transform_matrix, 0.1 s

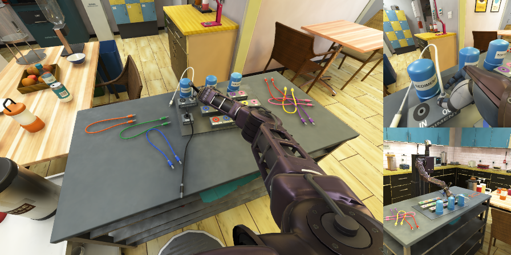R 735 -256 69, 57 42 -71, 60 -80 1, 13, tips 13 22 105, 13 57 105, 5 37 62, -8 34 54, -18 33 48. Base. Head -20 50. Camera 124 -29 578, 61 -22 -77, -34 -94 0
matrix: 0.561 0.603 0.568 0.735 0.428 -0.798 0.424 -0.256 0.709 0.005 -0.705 0.069; gripper: 0.013; thumb: 0.013 0.022 0.105; index: 0.013 0.057 0.105; middle: 0.005 0.037 0.062; ring: -0.008 0.034 0.054; little: -0.018 0.033 0.048
base: 0.000 0.000 0.000
head: -0.345 0.870

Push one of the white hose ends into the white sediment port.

matrix: 0.560 0.603 0.568 0.735 0.428 -0.798 0.424 -0.256 0.709 0.006 -0.705 0.069; gripper: 0.012; thumb: 0.013 0.022 0.104; ring: -0.008 0.034 0.056; little: -0.017 0.032 0.050
